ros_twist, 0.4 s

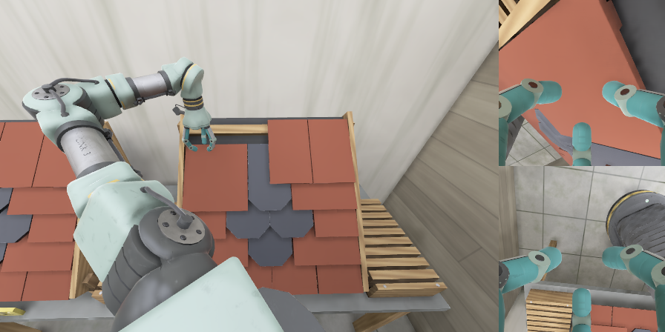R 299 -496 1283, 0 0 -100, -56 83 0, 41, tips 0 -29 147, 25 14 147, -25 14 147. L 249 636 1204, 4 6 -100, 55 83 7, 41, tips 0 29 146, 25 -14 146, -25 -14 147. Base. Head 56 38. Camera 72 71 1548, 45 65 -62, 82 -57 0

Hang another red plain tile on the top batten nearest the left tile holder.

right_twist: {linear: {x: 0.000, y: 0.000, z: 0.000}, angular: {x: 0.00, y: 0.00, z: 0.00}}
right_gripper: {position: 0.041}
right_thumb: {thumb_x: 0.000, thumb_y: 0.000, thumb_z: 0.000}
right_index: {index_x: 0.000, index_y: 0.000, index_z: 0.000}
right_middle: {middle_x: 0.000, middle_y: 0.000, middle_z: 0.000}
left_twist: {linear: {x: -0.213, y: 0.003, z: -0.088}, angular: {x: -0.04, y: 0.01, z: 0.01}}
left_gripper: {position: 0.041}
left_thumb: {thumb_x: 0.000, thumb_y: 0.000, thumb_z: 0.000}
left_index: {index_x: 0.000, index_y: 0.000, index_z: 0.000}
left_middle: {middle_x: 0.000, middle_y: 0.000, middle_z: 0.000}
cmd_vel: {linear: {x: 0.000, y: 0.000}, angular: {z: 0.000}}
head: {pan: 0.00, tilt: 0.00}
